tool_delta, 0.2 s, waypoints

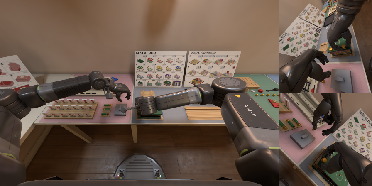R -2 525 319, 1 100 0, -23 0 97, 17, tips 14 29 125, 24 61 125, 6 61 125, -10 43 56, -22 42 51. L -102 487 378, 0 100 0, -87 0 -50, 28, tips 15 -25 125, 24 -68 125, 6 -68 126, -10 -40 66, -21 -39 59. Base. Head 0 47. Camera 602, 0 75 66, 100 0 0

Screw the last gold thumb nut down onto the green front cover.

R498500500500500445507t500498499i500505500m500504500r500499504l500498503 L501499500500500500499t500500500i500500500m500500500r500500500l500500500 B500500500
